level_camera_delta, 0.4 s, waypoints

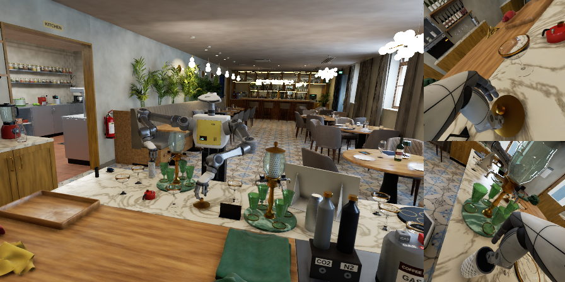R -437 558 1874, 0 100 0, 70 0 -72, 11, tips 15 31 134, 16 69 135, 7 47 80, -11 44 72. L -41 633 1411, 0 100 1, 63 0 78, 42, tips 14 -21 134, 26 -79 135, 7 -80 135, -11 -43 71. Base. Camera 702, 1 21 98, 100 -3 0

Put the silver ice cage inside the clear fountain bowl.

R499520500500500500501t500500500i500501500m500501500r500500499 L500519501500500500501t500500501r500500500 B500500500
